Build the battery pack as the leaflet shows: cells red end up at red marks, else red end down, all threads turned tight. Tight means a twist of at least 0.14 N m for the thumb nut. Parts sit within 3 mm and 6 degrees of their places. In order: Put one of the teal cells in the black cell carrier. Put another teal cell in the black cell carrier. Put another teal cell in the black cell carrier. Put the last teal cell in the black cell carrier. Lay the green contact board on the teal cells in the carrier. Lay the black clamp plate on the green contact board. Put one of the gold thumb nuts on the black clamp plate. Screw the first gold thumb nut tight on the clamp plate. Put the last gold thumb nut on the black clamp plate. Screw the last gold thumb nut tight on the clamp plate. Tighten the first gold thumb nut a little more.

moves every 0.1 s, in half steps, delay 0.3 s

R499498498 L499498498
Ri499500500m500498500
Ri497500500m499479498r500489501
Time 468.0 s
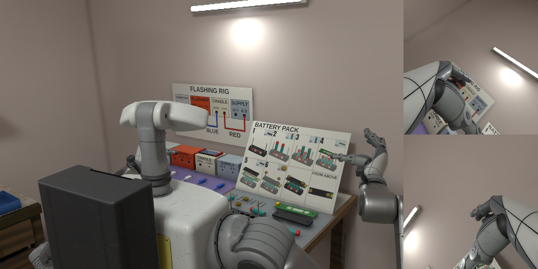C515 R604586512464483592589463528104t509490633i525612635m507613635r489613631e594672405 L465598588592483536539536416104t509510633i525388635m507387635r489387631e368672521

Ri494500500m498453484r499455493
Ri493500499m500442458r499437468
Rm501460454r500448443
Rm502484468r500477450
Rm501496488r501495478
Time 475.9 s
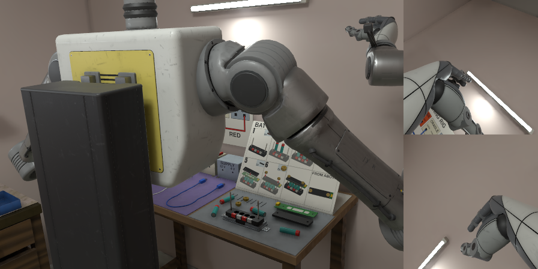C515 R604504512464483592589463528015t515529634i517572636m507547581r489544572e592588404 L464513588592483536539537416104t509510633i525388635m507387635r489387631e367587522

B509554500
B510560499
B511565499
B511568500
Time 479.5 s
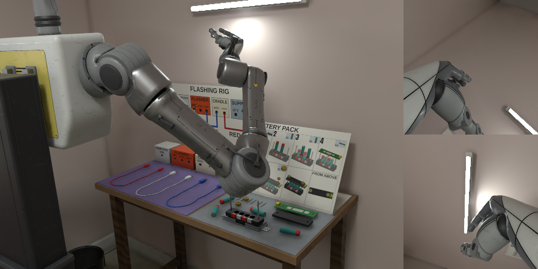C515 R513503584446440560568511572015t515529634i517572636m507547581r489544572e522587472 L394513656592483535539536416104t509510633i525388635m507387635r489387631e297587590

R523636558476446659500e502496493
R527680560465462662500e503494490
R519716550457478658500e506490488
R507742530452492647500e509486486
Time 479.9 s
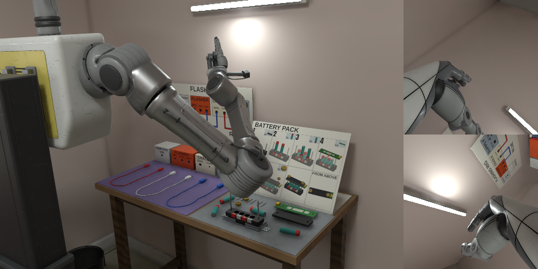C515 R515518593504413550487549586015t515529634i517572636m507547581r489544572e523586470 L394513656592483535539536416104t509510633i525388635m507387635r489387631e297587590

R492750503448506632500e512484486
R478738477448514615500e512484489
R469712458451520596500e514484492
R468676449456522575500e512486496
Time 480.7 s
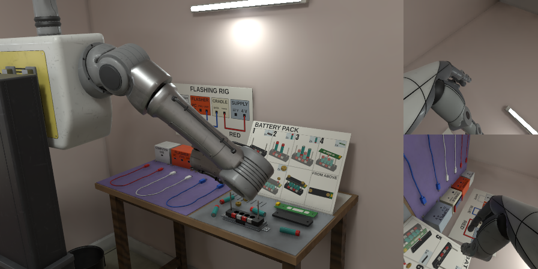C515 R515613594568543559435501576015t515529634i517572636m507547581r489544572e523585464 L394513656592483535539536416104t509510633i525388635m507387635r489387631e297587590

R499498498
hold
hold
R499512498
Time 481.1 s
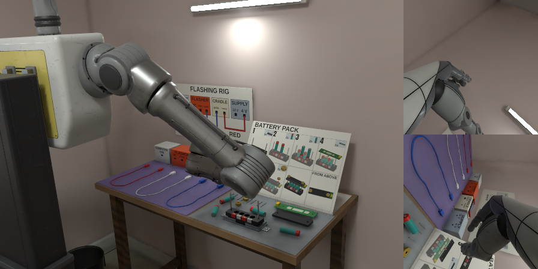C515 R512621591565556551438500579015t515529634i517572636m507547581r489544572e523584464 L394513656592483535539536416104t509510633i525388635m507387635r489387631e297587590

R499530498
R500554497
R500572497
R499590498
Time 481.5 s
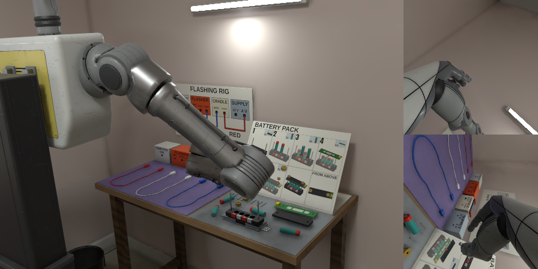C515 R512623591565556551438500579015t515529634i517572636m507547581r489544572e523584464 L394513656592483535539536416104t509510633i525388635m507387635r489387631e297587590

R499598498502498499500
R500592497
R500578497
R499558498
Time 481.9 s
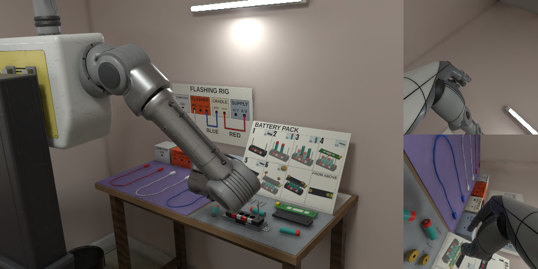C515 R513640591565556551438500579015t515529634i517572636m507547581r489544572e515592463 L394513656592483535539536416104t509510633i525388635m507387635r489387631e297587590

R498538497
R498518497
hold
hold
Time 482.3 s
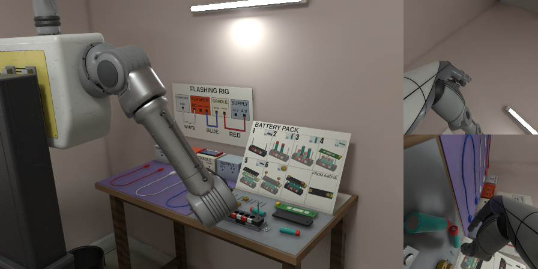C515 R513655591565556552438500578015t515529634i517572636m507547581r489544572e501602463 L394513656592483535539536416104t509510633i525388635m507387635r489387631e297587590

R502498499
hold
hold
hold
R502498499
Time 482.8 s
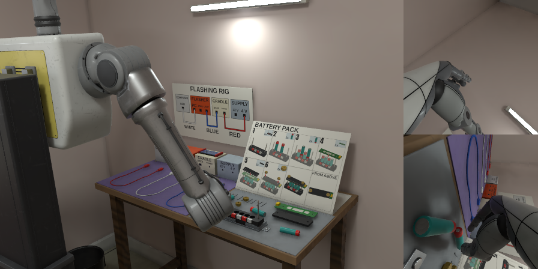C515 R513656591565556552438500578015t515529634i517572636m507547581r489544572e499603463 L394513656592483535539536416104t509510633i525388635m507387635r489387631e297587590

hold
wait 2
R496510495
R497520492501500502500
R498524494
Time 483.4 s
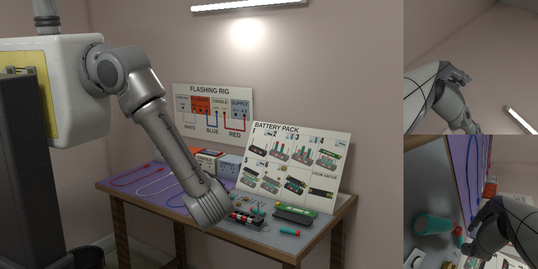C515 R513656591565556552438500578015t515529634i517572636m507547581r489544572e499603463 L394513656592483535539536416104t509510633i525388635m507387635r489387631e297587590

R499522498
R499514498
hold
hold
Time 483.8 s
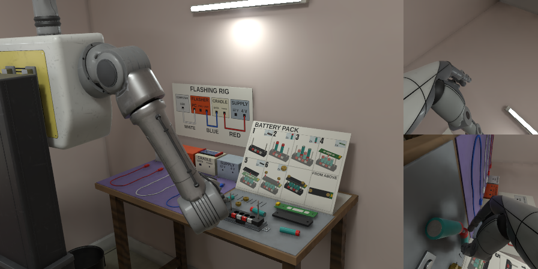C515 R513660590565556552438499578015t515529634i517572636m507547581r489544572e495605463 L394513656592483535539536416104t509510633i525388635m507387635r489387631e297587590

Rt501505500i500496500
Rt501506500i500495500
Rt501506500i500494500
Rt501505500i501494500
Rt501505500i501494500
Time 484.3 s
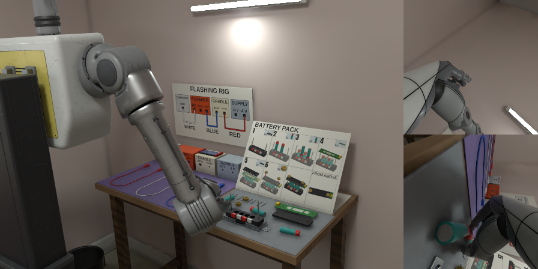C515 R512662590565556552438499578014t515530634i517572636m507547581r489544572e493606463 L394513656592483535539536416104t509510633i525388635m507387635r489387631e297587590

R500500497t500503499i500495499
Rt501510497i502488496m500500497r500500497
Rt502516494i503482493
R500490497498500501500t501514495i502485494m500500496r500500497
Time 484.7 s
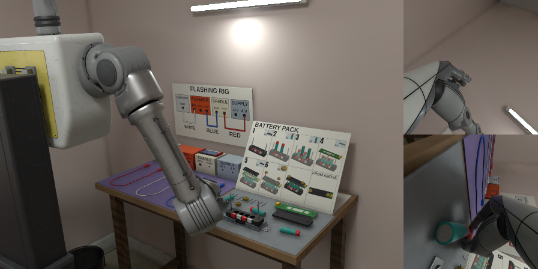C515 R512662590565556552438499578006t516535635i517567637m507547581r489544572e493606463 L394513656592483535539536416104t509510633i525388635m507387635r489387631e297587590

R502476496t501515495i502484494m500500497r500500497
R504454495496506505500t502518494i503484494m500500497r500500497
R506432491492514513500t501512496i502489496m500500497r500500497
R508416484487524522500t501510497i502491497m500500497r500501497
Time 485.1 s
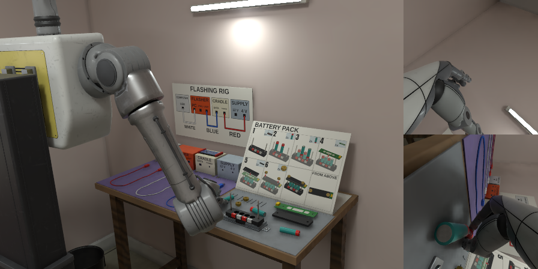C515 R512661590565556552438500578004t516536634i517565635m507547578r489544569e494606463 L394513656592483535539536416104t509510633i525388635m507387635r489387631e297587590

R511410477481532531500t501512496i502489496m500500497r500501497
R511412472478536538500t501514496i502487496m500500497r500501497e581436520
R511420472480538540500t502516495i502485495m500500497r500501497e564446520
R513430471481540541500t502517494i502483494m500500497
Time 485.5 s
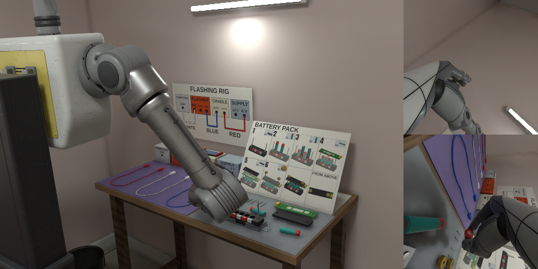C515 R514649588564564542446499584004t516536634i517565635m507547574r489544565e509596463 L394513656592483535539536416104t509510633i525388635m507387635r489387631e297587590

R513438471485540543500t502518494i503482493m500501497r500501498
R515444469490540544500t502518494r500501499
R518448470493540545500t502517494
R519454469495540544500t502518494i501482493
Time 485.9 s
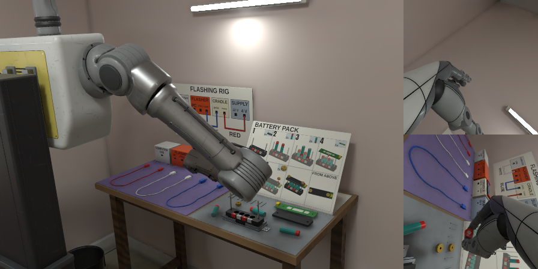C515 R516633581550585516470499595004t516536634i517565635m507547570r489545561e523585466 L394513656592483535539536416104t509510633i525388635m507387635r489387631e297587590

R518462467499540543500t502518494
R518468464502540543500t502518494
R518474464506540542500t502515495i502485495
R518482464509540543500t501509497i501491497
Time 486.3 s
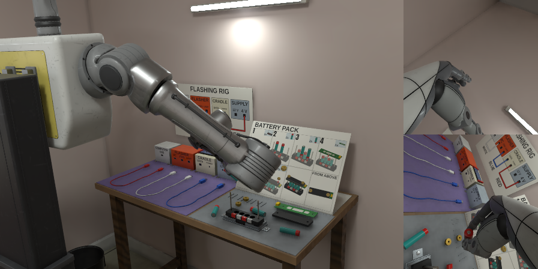C515 R518623574522597501498500600004t516536634i518565635m507548568r489546560e527579463 L394513656592483535539536416104t509510633i525388635m507387635r489387631e297587590

R517490463512540543500t501508498i501493498
R516500461515538541500
R516514461518538539500t501509498i501491498
R514536462522538536500t501508498i501492498
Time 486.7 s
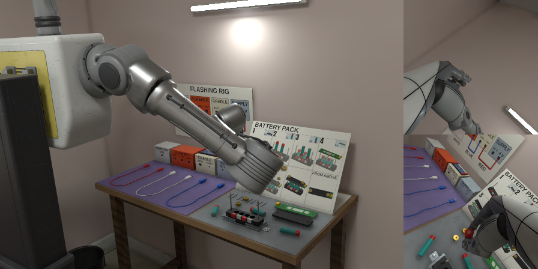C515 R521618567490600503528500596005t516536634i517565635m507548568r489546560e526577453 L394513656592483535539536416104t509510633i525388635m507387635r489387631e297587590

R513562463522538533500t501509498i501490497
R509578468519530526500t502510497i502488496
R505580479511518515500t502513496i502487495
R500566490506508505500t502515495i503485495
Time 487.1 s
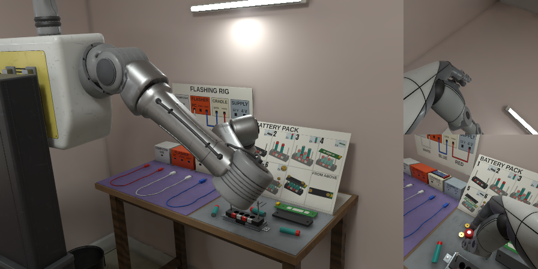C515 R523621560465591522553500585005t516536634i517566636m507548568r489546560e516580439 L394513656592483535539536416104t509510633i525388635m507387635r489387631e297587590

R498546497503504500500t502517494i503484494
R498528497t502518494i503482494
R499510498t502515496i502485495
Rt501509498i501490497
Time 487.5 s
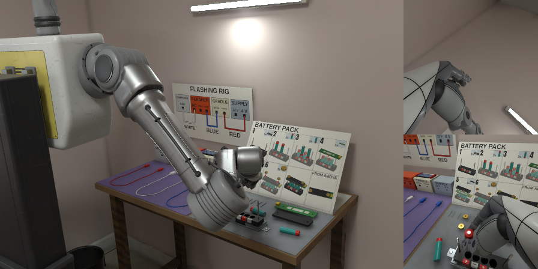C515 R524636556457583536565501576005t516536634i517565635m507548568r489546560e504588434 L394513656592483535539536416104t509510633i525388635m507387635r489387631e297587590

Rt501507498i500492497
hold
R499500498i501492498
R496504498499500498500
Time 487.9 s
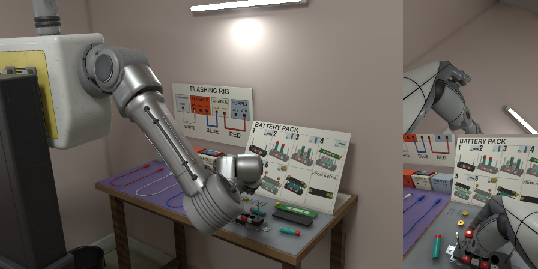C515 R524640556458583537566500575005t516536634i517565636m507548568r489546560e502589435 L394513656592483535539536416104t509510633i525388635m507387635r489387631e297587590

R493508498498500497500
R493508498498500497500
R496508498498500497500
R496508498
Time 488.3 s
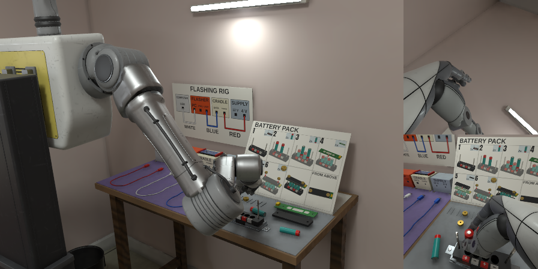C515 R524641556458583536566500575005t516536634i517566636m507548568r489546560e501590435 L394513656592483535539536416104t509510633i525388635m507387635r489387631e297587590

R499508498
R499510498
R499510498
R499510498
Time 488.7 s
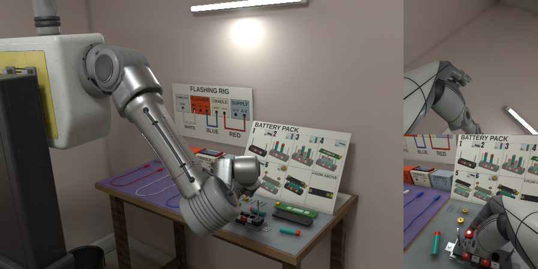C515 R523643556460585535566500575005t516536634i517566636m507548568r489546560e500591435 L394513656592483535539536416104t509510633i525388635m507387635r489387631e297587590

R499498498t502510497i502488496
Rt501511497i502487496
hold
Ri502488496
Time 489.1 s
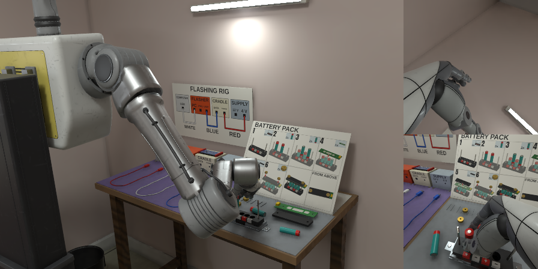C515 R523645556460585535566500575004t516537634i517566636m507548568r489546560e499592436 L394513656592483535539536416104t509510633i525388635m507387635r489387631e297587590

hold
hold
R499492498t501508497i501491497
R500486497t501507498i501492498
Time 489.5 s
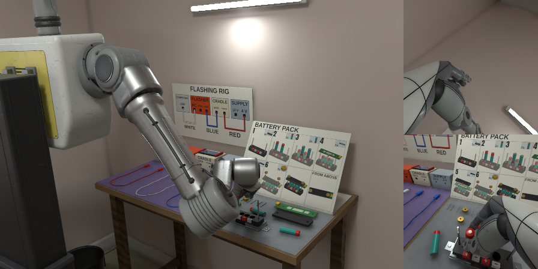C515 R523644556460585535566500575004t516536634i517565635m507548568r489546560e499592436 L394513656592483535539536416104t509510633i525388635m507387635r489387631e297587590

R500484497
R499486498
R497490500
hold
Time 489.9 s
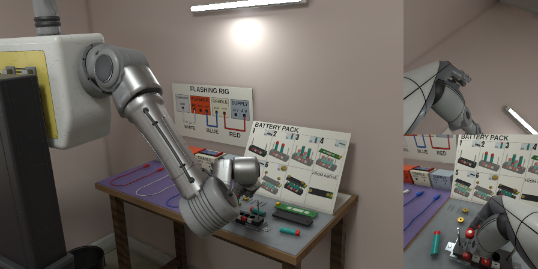C515 R523643556460585535566500575005t516536634i517565635m507548568r489546560e500591435 L394513656592483535539536416104t509510633i525388635m507387635r489387631e297587590

hold
hold
R499500498
R499504498502500496500
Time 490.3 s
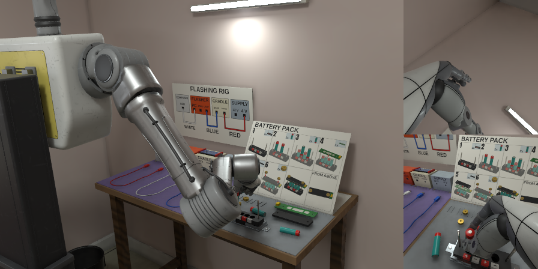C515 R523641556460585535566500575005t516536634i517565636m507548568r489546560e500591435 L394513656592483535539536416104t509510633i525388635m507387635r489387631e297587590

R496508498502500493500
R496510498502500493500
R497510500
R497510500
R499510498
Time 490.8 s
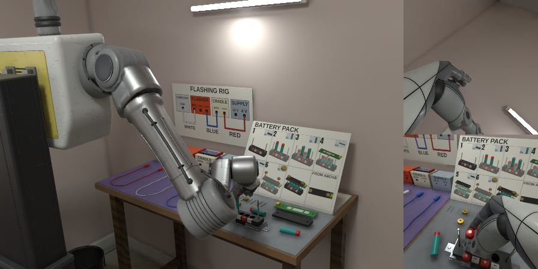C515 R523643556463586536566498575005t516536634i517565636m507548568r489546560e498592435 L394513656592483535539536416104t509510633i525388635m507387635r489387631e297587590

R500510497
R500510497
R499510498
R499510498
